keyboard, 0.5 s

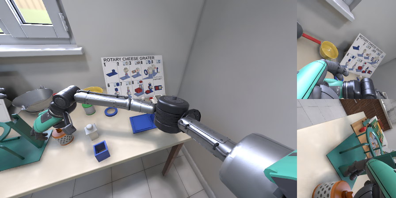R -362 397 250, -18 94 29, -86 -1 -51, 76, tips 15 1 125, 24 92 126, 6 92 125, -10 40 66, -22 40 60. L -376 164 175, 94 21 25, 30 -26 -92, 83, tips 15 2 124, 24 -95 126, 6 -95 125, -10 -40 66, -21 -39 60. Base. Camera 472, 3 62 78, 100 -6 0

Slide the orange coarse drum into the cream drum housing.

R> a3 f13 w5 l1 x15 thumb 0 5 0 index 0 -6 0 middle 0 -8 0 L> x1
